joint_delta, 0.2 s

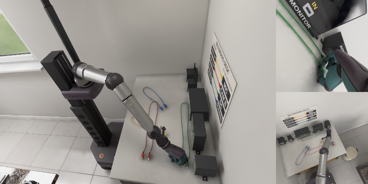R joints 29 85 -9 48 -46 -7 21, 707 -411 1, 10 -43 -90, 99 -8 15, 1, tips 17 33 107, 19 56 109, 7 44 74, -10 40 66, -22 39 59. Torso joints 808. Base. Camera 692 -762 911, -24 70 -68, 97 16 -18

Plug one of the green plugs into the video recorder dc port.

R500501499499501500500499t501511493i502489492m500500498r500500498l501500498
